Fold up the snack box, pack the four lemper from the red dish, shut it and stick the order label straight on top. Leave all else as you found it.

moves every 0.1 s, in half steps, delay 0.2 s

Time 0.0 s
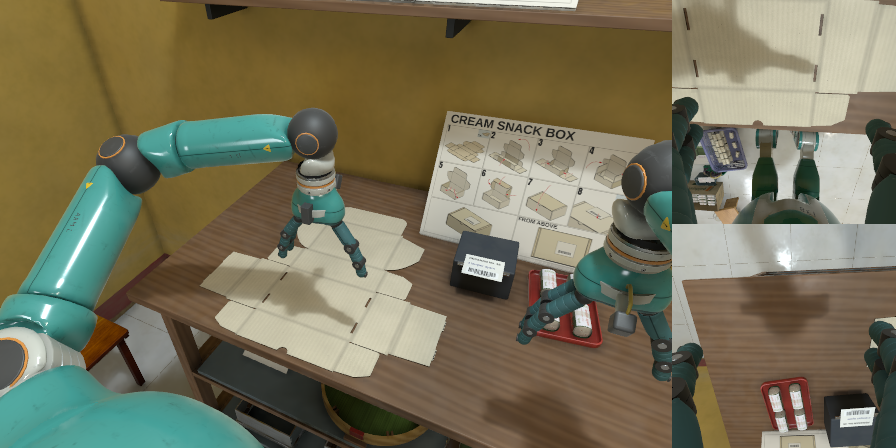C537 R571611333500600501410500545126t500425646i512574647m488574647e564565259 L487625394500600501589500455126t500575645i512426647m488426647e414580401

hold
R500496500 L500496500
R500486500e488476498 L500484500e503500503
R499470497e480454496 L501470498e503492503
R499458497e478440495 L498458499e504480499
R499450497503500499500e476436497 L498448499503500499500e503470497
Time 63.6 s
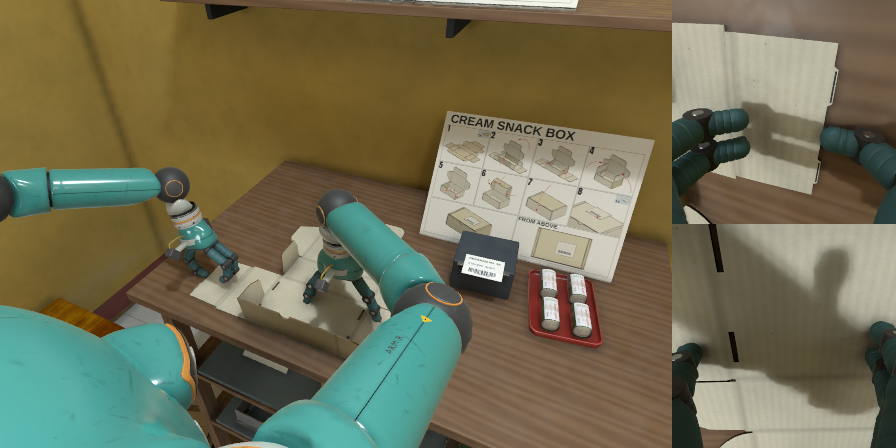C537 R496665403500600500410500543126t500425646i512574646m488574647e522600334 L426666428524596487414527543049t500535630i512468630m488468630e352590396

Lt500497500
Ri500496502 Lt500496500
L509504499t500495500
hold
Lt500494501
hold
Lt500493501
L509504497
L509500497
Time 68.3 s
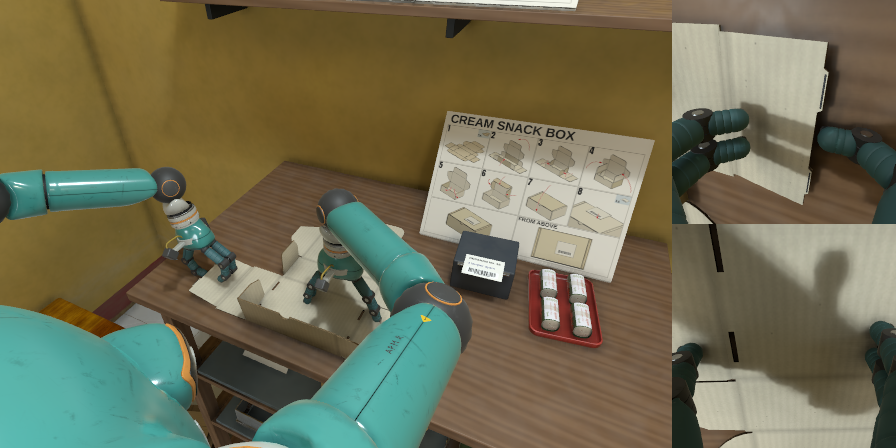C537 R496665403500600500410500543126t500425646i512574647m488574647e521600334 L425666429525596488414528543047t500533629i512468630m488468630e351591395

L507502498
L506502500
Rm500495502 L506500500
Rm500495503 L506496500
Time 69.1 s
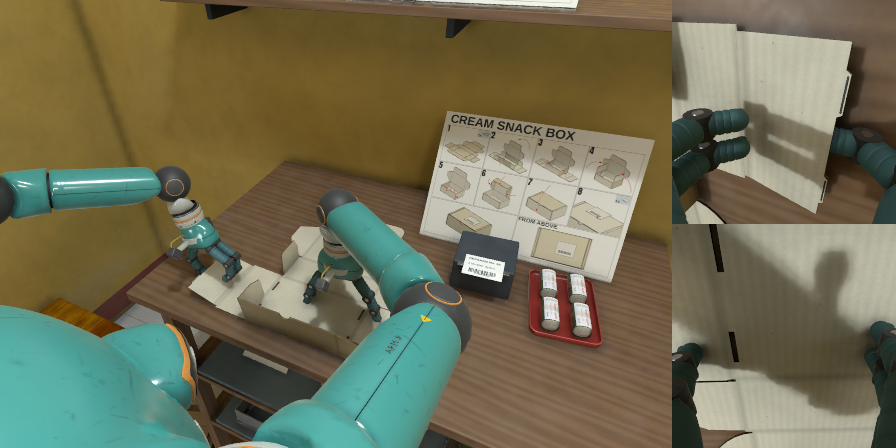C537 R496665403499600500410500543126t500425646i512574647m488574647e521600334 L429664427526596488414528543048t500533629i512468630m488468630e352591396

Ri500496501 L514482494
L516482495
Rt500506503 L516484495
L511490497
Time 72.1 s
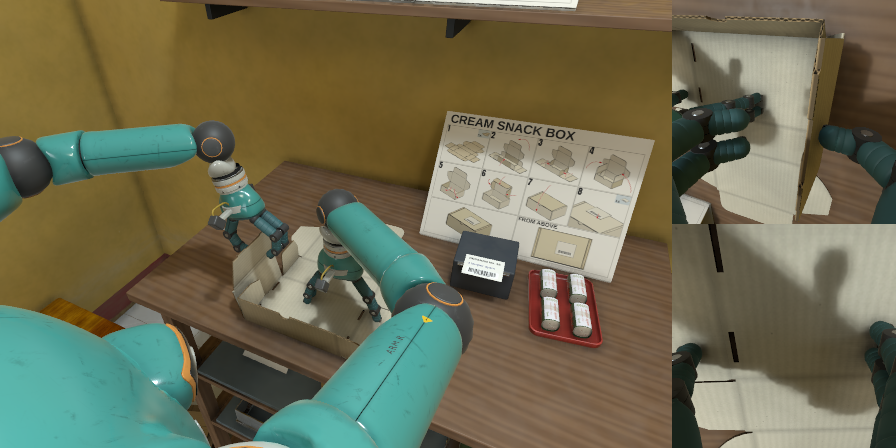C537 R496665403499600500410499543126t500425645i512574646m488574647e522600334 L457637413525596488414528543048t500534631i512468630m488468630e370579400

L427520540
L430510537t500499499
L444486531t500499498
L459466523e474472496
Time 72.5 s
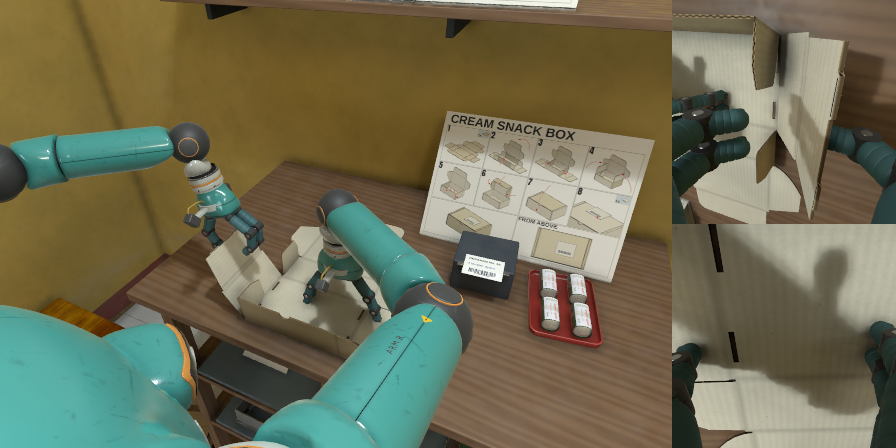C537 R496665403499600500410499543126t500425645i512574646m488574647e522600334 L443640420525596487414528543048t500534632i512468630m488468630e359581399

Rt500505502 L479460514t500500499
L494468506
R499526496 L499484502
hold
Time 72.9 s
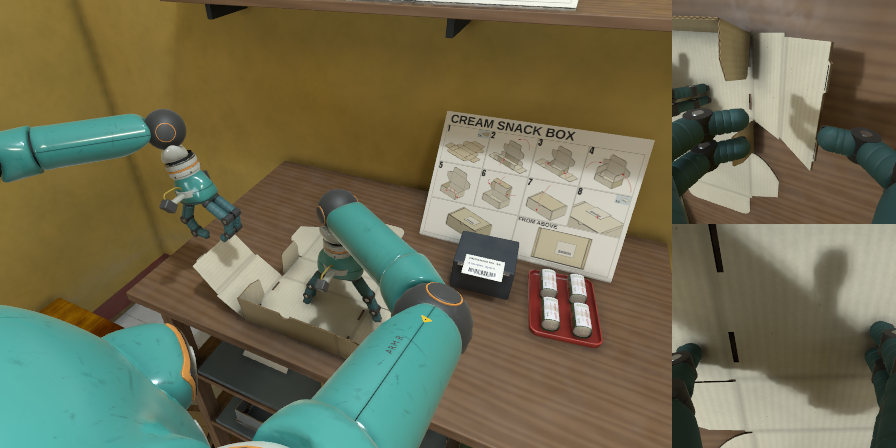C537 R496665403500600500410499543126t500425645i512574646m488574647e522600334 L433634425525596488414528543047t500533630i512468630m488468630e352576397

hold
Rt500506503
R500524494t500508502i500494501m500494500 L504502501499500502500t500502502i500495506m500495506
R500516494t500513501i500487500m500488500 L516498497503500505500t500506509i500494511m500494511
R500502494t500512500m500487500 L533494487506502508500t500508511i500496509m500496509
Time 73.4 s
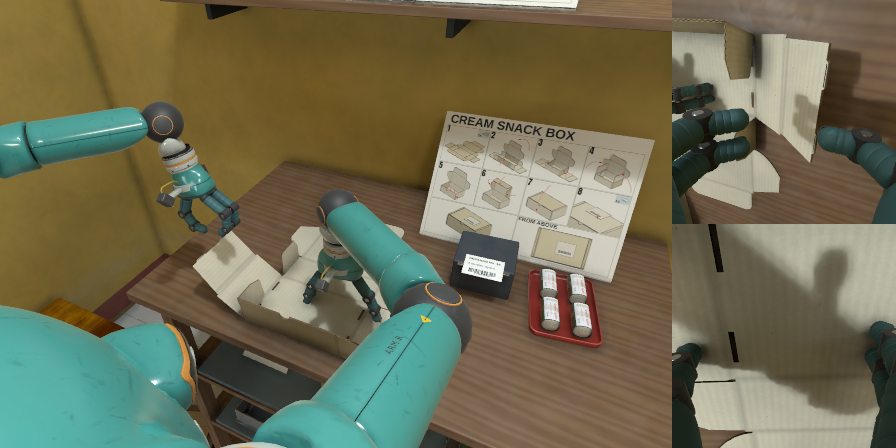C537 R496665403499600500410499543126t500425645i512574646m488574647e521600334 L433632425525596488414528543047t500533630i512468630m488468630e352575397

R504474489496502499500t500513500i500485501m500485501 L556490474508506515500i500496506m500496506
R508446482499504502500t500509500i500486501m500486501 L574488464511512518500t500503504i500497503m500497503
R511420472506502508500t500507500i500487501m500487501 L580490460512530516500t500503502
R513416458507498513500t500506500i500488500m500487500 L575500461512546514500t500501500
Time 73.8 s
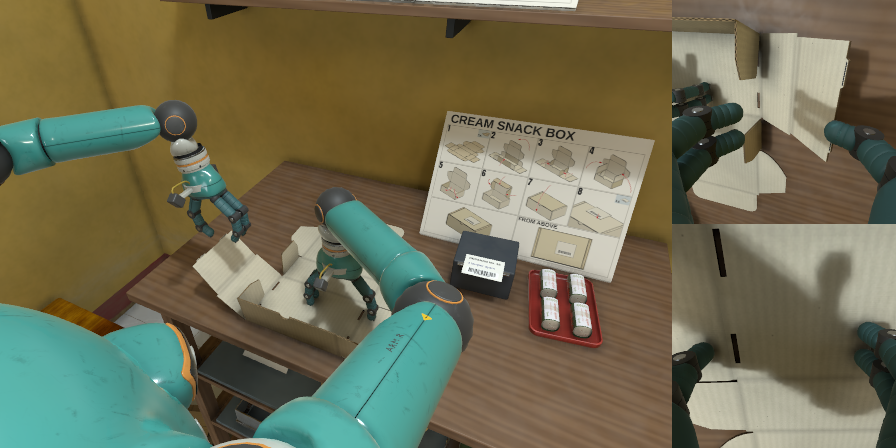C537 R496663402500600498410501544109t500436646i512562646m488562646e523599333 L440631422519598490413521545062t500541640i512461641m488462641e359574399

R512430449509486511500t500505500i500488500m500488500 L572508464511556512500t500499499e591492497
R508452446511472505500t500506500i500489500m500488500 L570514465510560509500t500499499
R503480442513458498500t500508500i500488500m500488500 L562524469508558507500
R499500441517446493500t500509500i500488500m500488500 L553540472506548506500
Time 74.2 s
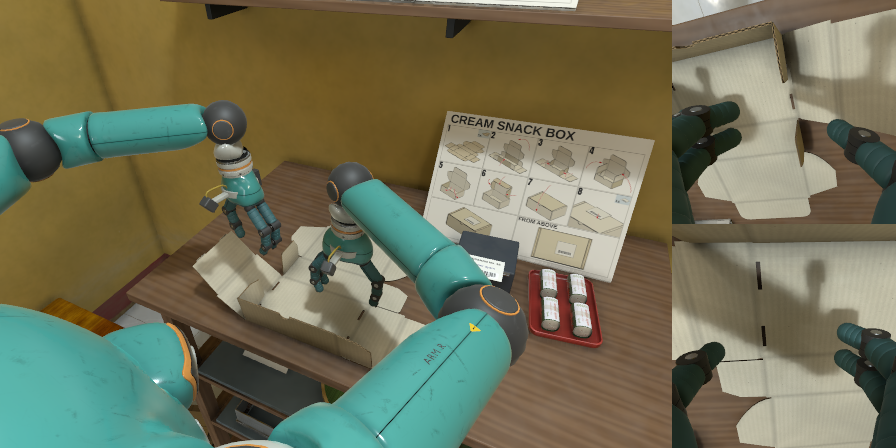C537 R498646395493600505409492540086t500444646i512547647m488547647e535595325 L456629414506600496430507571066t500542642i512459642m488459642e379572400

R498510441518440489500t500510500i500495500m500495500 L535566482503532503500
R498512441519438487500t500510500i500495500m500495500 L521588488501516503500
R498514441519438487500t500509500i500496500 L508600494
R498512441519438487500t500507500i500499500m500499500 L505598497e511548493
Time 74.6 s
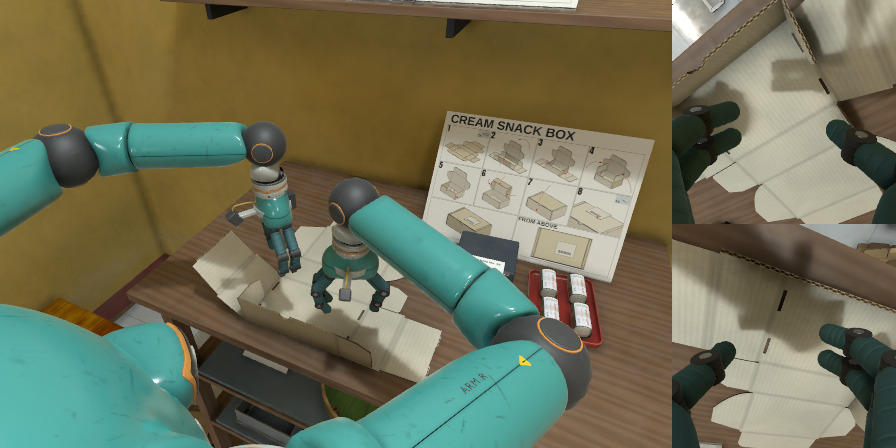C537 R499643382495599515400494504063t500454646i512535647m488534647e545595314 L467637409500600500458500591065t500542641i512459642m488459642e393576398

R499512441521438488500t500510498i500491498m500491498 L501586498501500498500e506540494
R500512439521438488500t500503500i500499500m500498500 L501568498
R500510439521440488500t500505499i500496499m500496499 L500544500
R498514441519440487500t500501501i500502501m500503501 L499530497
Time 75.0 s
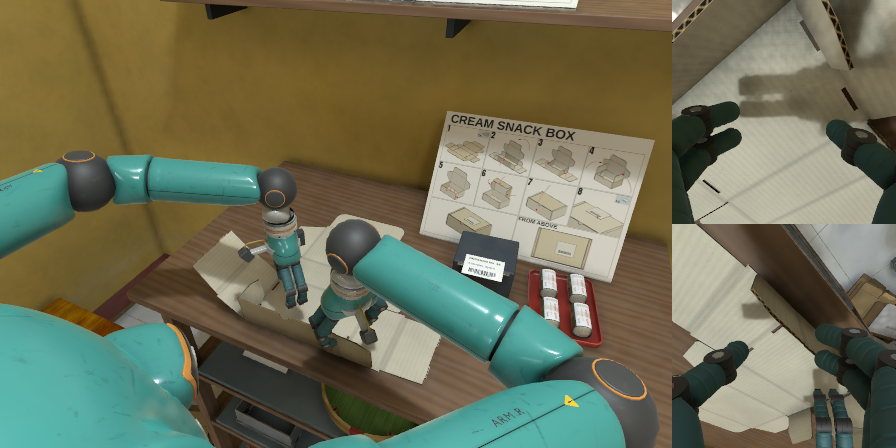C537 R498645372495596526407505464052t500463646i512532647m488532647e553594300 L469655408499600500460499592065t500542641i512459642m488459642e396586396

R498512445519440487500 L498516499
R500510448518444489500
R500508460513458492500i500501500
R500506475508474496500
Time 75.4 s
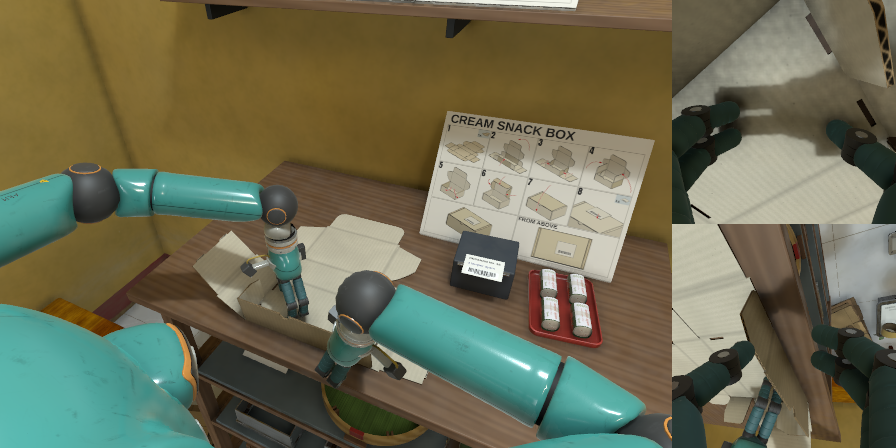C537 R498647358490591539438525426045t500468645i512530647m488530646e559591284 L469664408500600501460499592065t500542641i512459642m488459642e397590395

R499504489503488499500
R499502496500496500500
hold
R502502501500500500500
